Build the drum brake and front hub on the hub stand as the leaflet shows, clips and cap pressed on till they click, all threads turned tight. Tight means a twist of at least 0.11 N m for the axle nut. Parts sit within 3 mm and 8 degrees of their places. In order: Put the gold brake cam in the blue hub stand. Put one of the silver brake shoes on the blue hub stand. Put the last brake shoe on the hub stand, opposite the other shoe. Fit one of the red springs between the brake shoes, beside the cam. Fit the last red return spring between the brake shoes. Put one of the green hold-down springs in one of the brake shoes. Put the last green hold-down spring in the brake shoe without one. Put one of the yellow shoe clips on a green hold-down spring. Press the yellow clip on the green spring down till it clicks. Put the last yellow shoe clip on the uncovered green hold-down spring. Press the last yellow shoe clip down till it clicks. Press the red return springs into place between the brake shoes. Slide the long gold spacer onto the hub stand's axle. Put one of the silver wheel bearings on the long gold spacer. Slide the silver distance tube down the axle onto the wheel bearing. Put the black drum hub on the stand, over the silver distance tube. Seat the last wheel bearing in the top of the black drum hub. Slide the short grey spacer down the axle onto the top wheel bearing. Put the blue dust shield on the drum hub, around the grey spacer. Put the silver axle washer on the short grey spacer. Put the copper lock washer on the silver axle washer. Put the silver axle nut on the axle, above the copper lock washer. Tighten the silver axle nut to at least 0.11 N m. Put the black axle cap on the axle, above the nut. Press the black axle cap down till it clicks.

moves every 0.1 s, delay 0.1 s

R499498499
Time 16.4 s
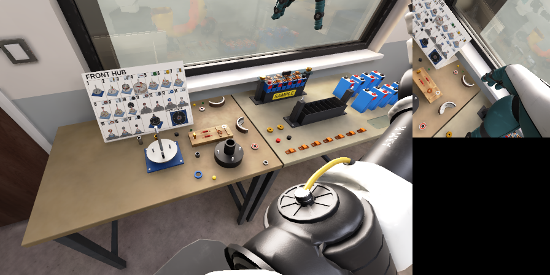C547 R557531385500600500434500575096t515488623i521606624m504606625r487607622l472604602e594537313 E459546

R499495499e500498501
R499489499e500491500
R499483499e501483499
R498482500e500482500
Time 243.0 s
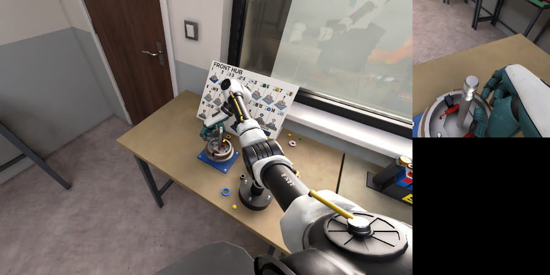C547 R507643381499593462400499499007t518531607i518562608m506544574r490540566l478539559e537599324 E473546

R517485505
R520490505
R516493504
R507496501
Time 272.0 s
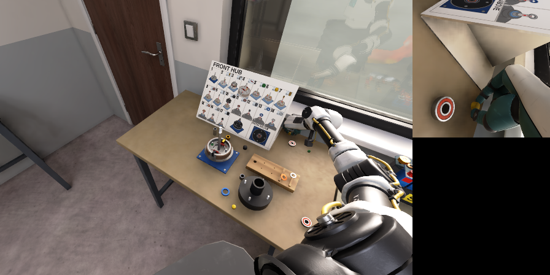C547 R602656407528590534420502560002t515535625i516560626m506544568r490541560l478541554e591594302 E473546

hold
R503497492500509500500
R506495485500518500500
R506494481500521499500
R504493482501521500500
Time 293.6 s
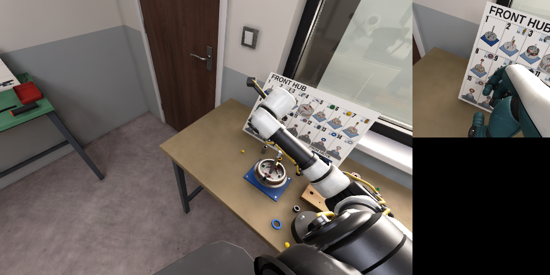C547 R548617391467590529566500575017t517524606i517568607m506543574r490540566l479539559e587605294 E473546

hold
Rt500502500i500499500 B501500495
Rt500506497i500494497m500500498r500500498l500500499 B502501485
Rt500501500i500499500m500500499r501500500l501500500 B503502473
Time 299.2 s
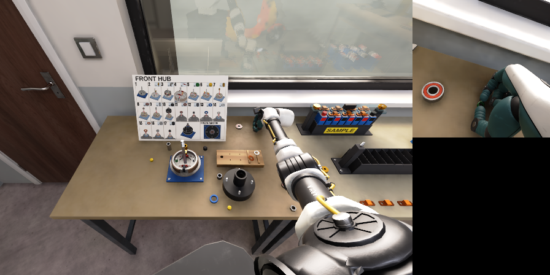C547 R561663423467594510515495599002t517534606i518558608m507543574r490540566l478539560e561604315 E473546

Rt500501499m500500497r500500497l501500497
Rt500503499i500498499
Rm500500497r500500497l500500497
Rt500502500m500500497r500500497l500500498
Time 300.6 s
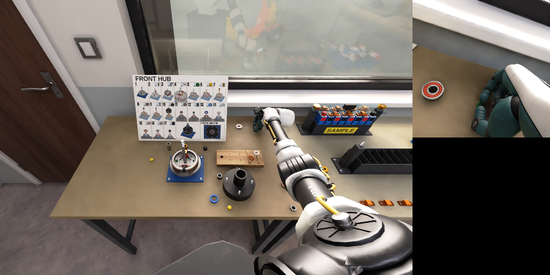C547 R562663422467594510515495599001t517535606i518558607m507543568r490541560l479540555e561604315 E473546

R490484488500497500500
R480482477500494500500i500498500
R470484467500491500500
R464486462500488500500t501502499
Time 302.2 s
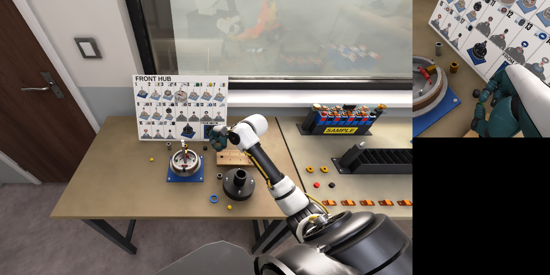C547 R503643371469594487450496586001t518535606i518557608m507544567r490542559l478540554e562624287 E473546

R456495471499488500500
R464498476499491500500t500502499
R475501481r500499501
R488501490l501500501
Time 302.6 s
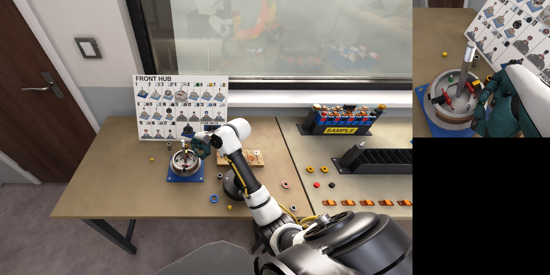C547 R489643360471594482440496580001t518535606i518557608m507544567r490542560l478540554e546630283 E473546

R496500496
hold
hold
hold
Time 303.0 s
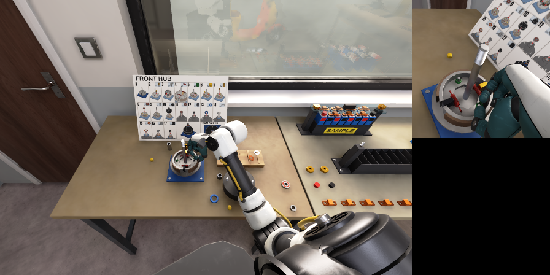C547 R488643360471594482440496580001t518535606i518557608m507544567r490541560l479540555e544631282 E473546

hold
R498499499
R498500500
hold
hold
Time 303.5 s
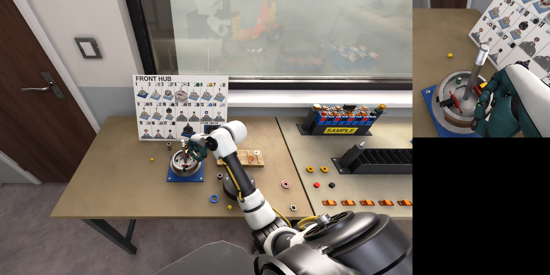C547 R487643360471594482440497580001t518535606i518557608m507544567r490541560l479540555e544631282 E473546

hold
R500501499498499499500
R499503498496499498500
R499502499
R499501499
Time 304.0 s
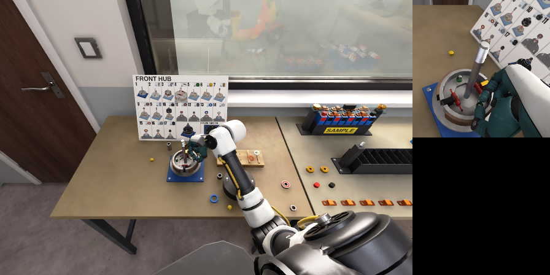C547 R487645360473594479439500579001t518535606i518557608m507544567r490541560l479540555e543630283 E473546

R499501500
R499501500
R499501499
R500502498
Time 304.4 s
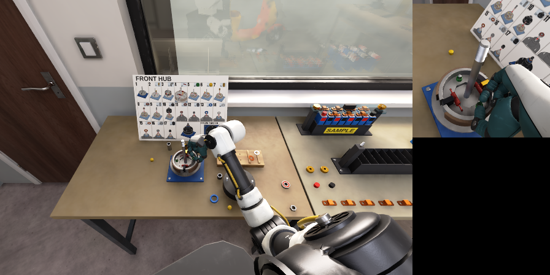C547 R487646360473594478439500579001t518535606i518557608m507544567r490541560l479540555e543630283 E473546

hold
hold
hold
Rt500501499i500499499
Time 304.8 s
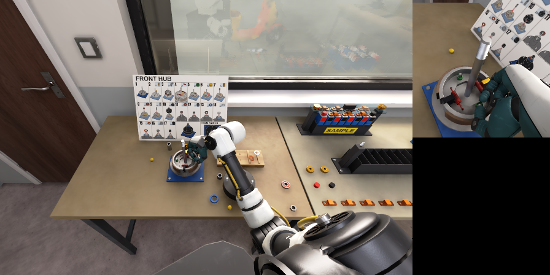C547 R487646360473594478439500579001t518535606i518557608m507544567r490541560l479540555e543631282 E473546

Rt499500500i500499500
Rt500498500i500502500
Rt500495502i499504500
Rt500497500i499505500m500500501r500500501l500500501
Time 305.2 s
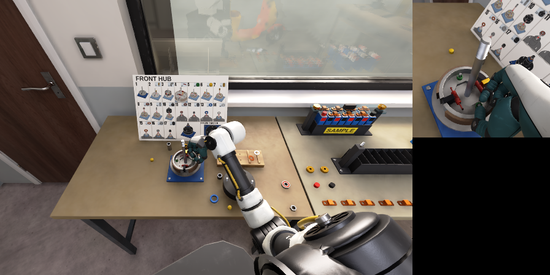C547 R487646360473594478439500579002t518534606i518558608m507544567r490541560l479540555e543631282 E473546

Rm500499503r500500502l500500502
Rm500499505l500499502
Rm500500505r500500502l500499503
Rm500500502r500500502
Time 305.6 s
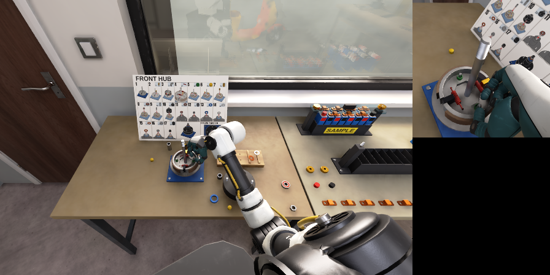C547 R487646360473594479439500579006t518532607i518562608m507543571r490541562l479540557e543631282 E473546

Rm499500502r500500502
Rr500500502l500500501
hold
Rm500500501r500499501
R499494500i500500499
R500486500
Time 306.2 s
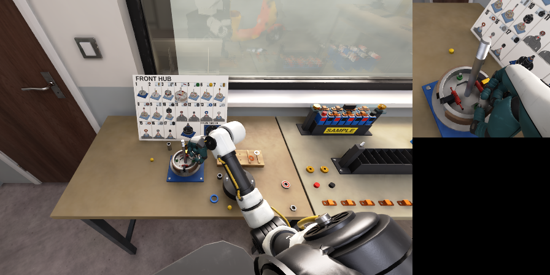C547 R487646360473594478439500579006t518532606i518562608m506543574r490540566l478539559e543630283 E473546

R506483500500504500500t500497500i500503500
R515486498500511500500
R523489495500519500500t500497500
R528492493501524500500
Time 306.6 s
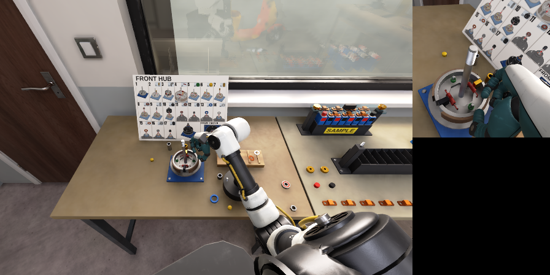C547 R492641360471594482448500585010t518529606i518565608m506543574r490540566l478539559e546630283 E473546

R530494492501526500500
R531495492501527500500
R531495492501527500500
R531496492501527500500
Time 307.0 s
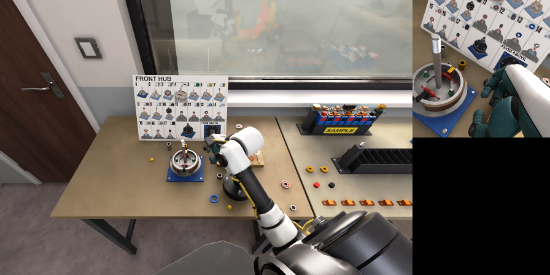C547 R504638358465594495483499599011t518528606i518565608m506543574r490540566l478539559e556631273 E473546

R531497493500528499500
R530497493500528499500
R527498493500526499500
R523498494501521499500
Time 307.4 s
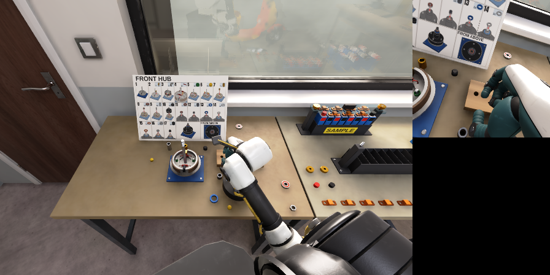C547 R519637355467594511527498596011t518528606i518565608m506543574r490540566l478539559e560632262 E473546

R515499497500514499500
R506500499
R501500500500502499500
hold
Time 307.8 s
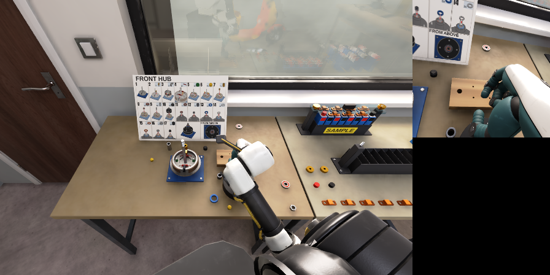C547 R523637354469594516539498592011t518528606i518565608m506543574r490540566l478539559e560632261 E473546

R498499499500500500500
hold
hold
R499499500 B499502500
B497510500
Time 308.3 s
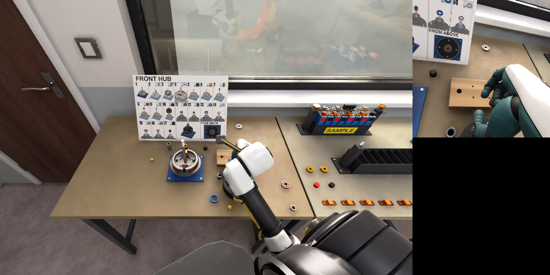C547 R523637354469594516540497592011t518528606i518565608m506543574r490540566l478539559e559632260 E473546

B495521500
B492531501
B489540501
B487546501
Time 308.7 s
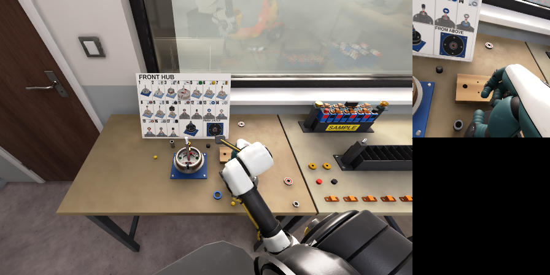C547 R522638353469594516539498592011t518528606i518565608m506543574r490540566l478539559e556632258 E473546

B486550501
B486551501
B486551501
B487547501
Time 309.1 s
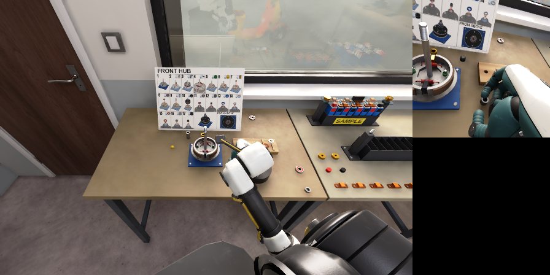C547 R523637354469594516540497592011t518528606i518565608m506543574r490540566l478539559e559632260 E473546

B488541501
B491533501
B493524501
B496513500
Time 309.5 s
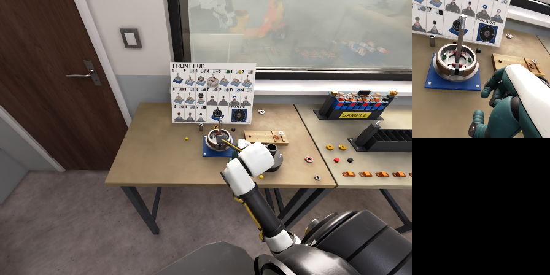C547 R524637355469594516540497592011t518528606i518565608m506543574r490540566l478539559e562632262 E473546

hold
hold
hold
hold
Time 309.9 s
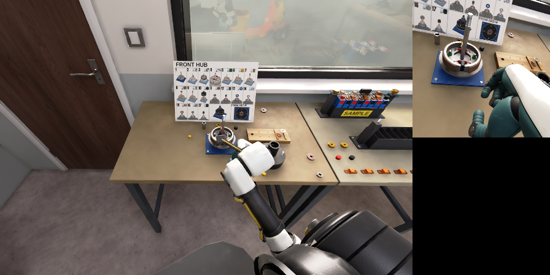C547 R524637354469594516540497592011t518528606i518565608m506543574r490540566l478539559e560632261 E473546

hold
hold
hold
hold
